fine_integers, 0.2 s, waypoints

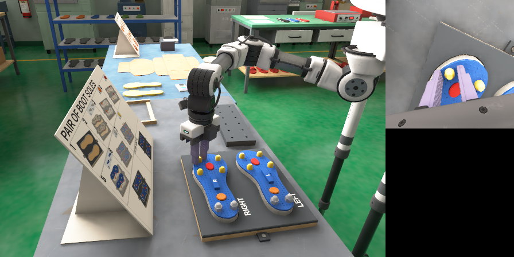R 736 226 48, 0 0 -100, -66 -76 0, 25. Base. Camera 743 902 510, 2 -88 -48, -100 -3 2
73647,22562,4844,29401,-10980,48,2505,0,0,0

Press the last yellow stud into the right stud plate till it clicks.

73651,22554,4870,29402,-10982,49,2505,20,-13,1
